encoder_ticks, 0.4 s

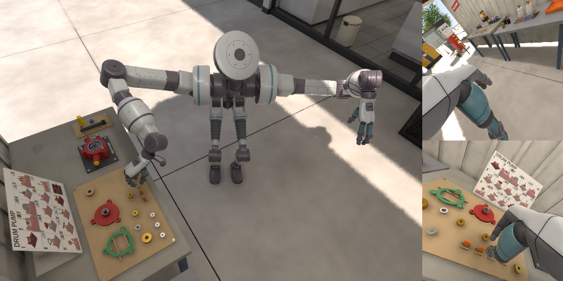R joints 8 117 23 120 66 -85 114, 668 -509 83, 5 -8 -100, 40 -91 9, 5, tips 21 40 153, 24 76 155, 9 55 93. L joints 8 79 71 118 88 -97 17, 507 568 259, 0 0 -100, -100 0 0, 119, tips 21 14 152, 30 -130 154, 6 -130 154. Torso joints 270. Base. Camera 1401 -158 1230, -66 1 -75, 2 100 0
2138,3377,2307,3409,2796,1079,3342,5,21,40,153,24,76,155,9,55,93,2142,2942,2861,3393,3055,943,2247,119,21,14,152,30,-130,154,6,-130,154,270,0,0,2048

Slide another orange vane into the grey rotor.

2086,3395,2311,3400,2779,1103,3382,5,21,40,154,24,76,155,9,55,93,2142,2942,2862,3394,3055,942,2247,119,21,14,152,30,-130,154,6,-130,154,270,0,0,2048
